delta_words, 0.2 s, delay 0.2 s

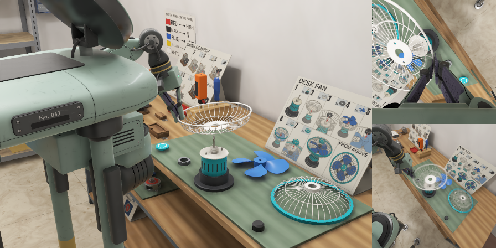R -31 465 1240, 31 95 -1, -93 31 21, 3. Base. Camera 704, -1 37 93, 100 2 0

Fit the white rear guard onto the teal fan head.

R right 11 away 31 tipaway 1 cw 16 tipleft 1 close 2 B500500500
